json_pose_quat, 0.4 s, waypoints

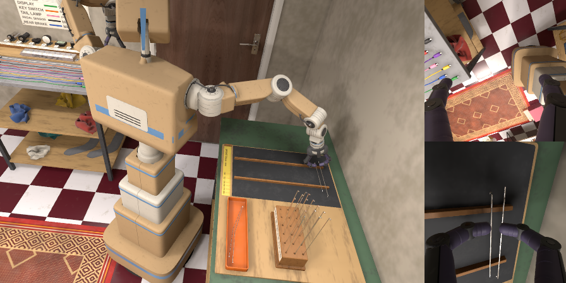R 323 -744 38, 14 -31 -94, 37 -86 34, 10, tips 0 -14 130, 0 13 131. L 348 468 244, 0 0 -100, -1 -100 0, 126, tips 0 75 146, 0 -74 147. Base. Camera -798 -649 1030, 68 28 -68, 46 -88 9
{"right": {"position": [0.323, -0.744, 0.038], "rotation": [0.169, 0.964, 0.201, 0.035], "gripper": 0.010, "thumb": [0.000, -0.014, 0.130], "index": [0.000, 0.013, 0.131]}, "left": {"position": [0.348, 0.468, 0.244], "rotation": [0.000, 1.000, -0.003, 0.000], "gripper": 0.126, "thumb": [0.000, 0.075, 0.146], "index": [0.000, -0.074, 0.147]}, "base": [0.000, 0.000, 0.000]}

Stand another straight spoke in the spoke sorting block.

{"right": {"position": [0.324, -0.746, 0.017], "rotation": [0.169, 0.964, 0.200, 0.035], "gripper": 0.011, "index": [0.000, 0.014, 0.131]}}
